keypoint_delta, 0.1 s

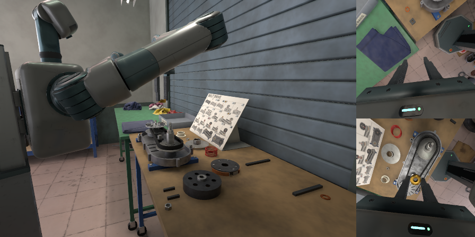R -81 94 908, 0 100 -1, -78 -1 -62, 37. L -388 124 1224, 0 100 0, -17 0 -99, 56. Base. Camera 1188, 0 21 98, 100 1 0

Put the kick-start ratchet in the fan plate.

R474487560493499496509500509 L500500500500500500500500500 B500500500
